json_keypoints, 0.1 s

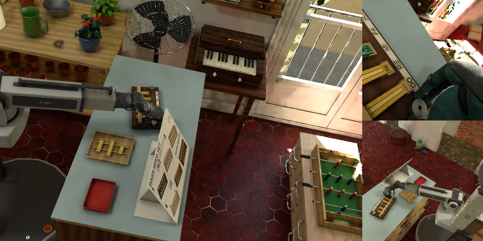R 738 117 47, 0 0 -100, 92 38 0, 23, tips 15 28 122, 24 66 122, 6 66 123, -9 29 64, -18 31 56. Base. Camera 588 -1172 1584, 14 64 -75, 99 -5 14
{"arm": {"points": [737.8, 117.5, 167.3, 718.0, 109.0, 47.3, 757.9, 125.4, 47.3], "thumb": [15.1, 27.9, 122.0], "index": [23.8, 65.6, 122.4], "middle": [6.3, 66.3, 123.0], "ring": [-8.6, 28.6, 64.2], "little": [-18.1, 31.2, 56.3]}, "base": [0.0, 0.0, 0.000]}

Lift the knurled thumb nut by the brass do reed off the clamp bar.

{"arm": {"points": [737.5, 117.4, 167.4, 715.4, 107.9, 47.4, 760.0, 126.2, 47.4], "thumb": [15.1, 24.5, 122.0], "index": [23.8, 69.0, 122.6], "middle": [6.3, 69.7, 123.1], "ring": [-7.8, 28.6, 64.3], "little": [-17.5, 31.3, 56.9]}}
